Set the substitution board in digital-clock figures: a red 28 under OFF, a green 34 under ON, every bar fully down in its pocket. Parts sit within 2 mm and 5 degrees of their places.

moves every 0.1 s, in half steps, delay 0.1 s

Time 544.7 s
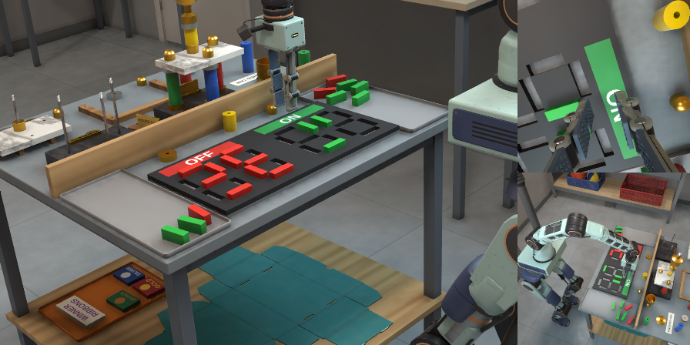C526 R503668690500600501436499577030e568546663

R565500579500504500500
R563500578
R562502576501504497500
R560504573
R551506564500502500500
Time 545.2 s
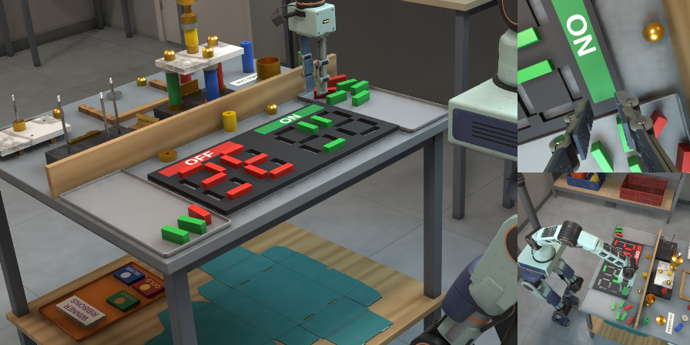C526 R521668711501600501439500579030e579547671

R539510550501502502500
R529514535
R517514520
R507510510
hold
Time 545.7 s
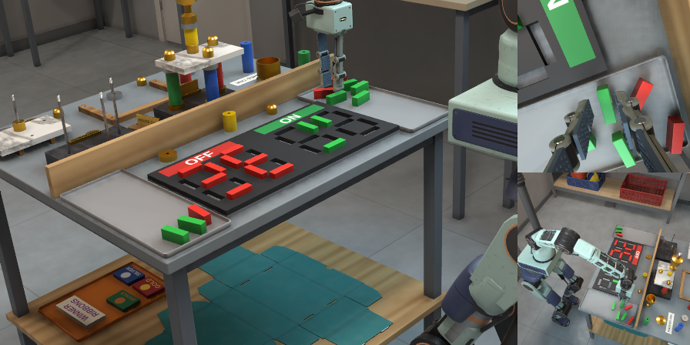C526 R529671721500600500440499580030e585550676

hold
hold
R502506504500500500496
R505510504
R504514503
R503516501
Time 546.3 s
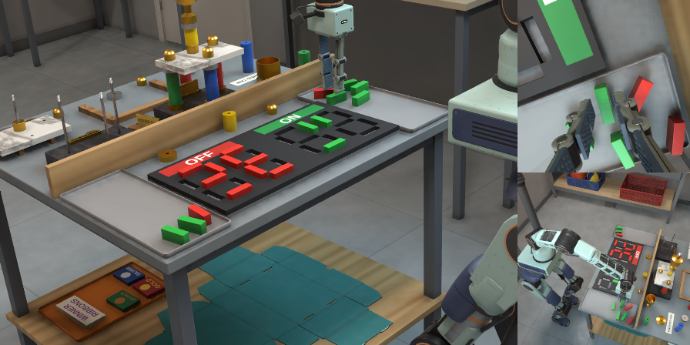C526 R530673722500600501440499580026e585551676

R500518500
R500518500
R500512500
R500506500500500500483
R500504500
